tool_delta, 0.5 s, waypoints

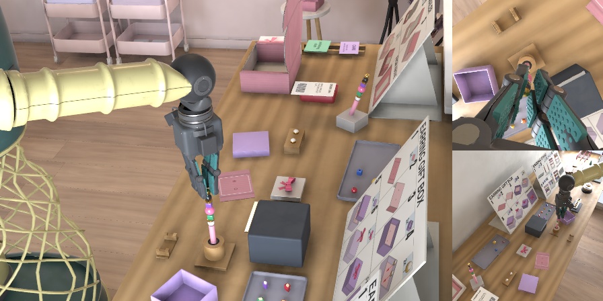R -106 761 1067, 0 100 0, 89 0 46, 11. Camera 945, -5 54 84, 100 8 0

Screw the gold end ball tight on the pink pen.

R499503501500500541498
